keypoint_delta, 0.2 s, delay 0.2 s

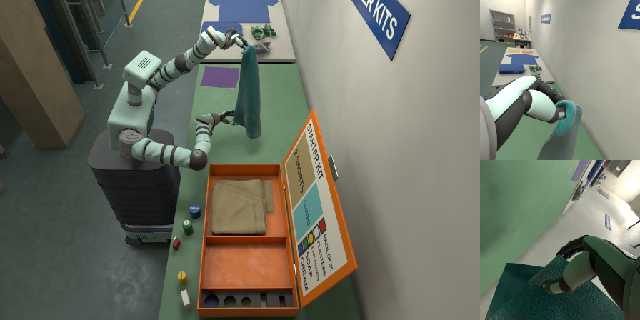R -14 1067 1255, 96 26 -8, 8 0 100, 49, tips 13 9 104, 18 70 105, 4 71 105. L 43 659 1258, 82 58 -2, -3 0 -100, 0, tips 11 -30 105, 18 -41 105, 3 -41 106. Base. Camera 1238, 0 74 67, 100 0 0

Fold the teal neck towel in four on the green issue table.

R499499500502501510500501491t500505500i500495500m500495500 L500500500500500500499500500t508456472i496529482m503517489 B500500500
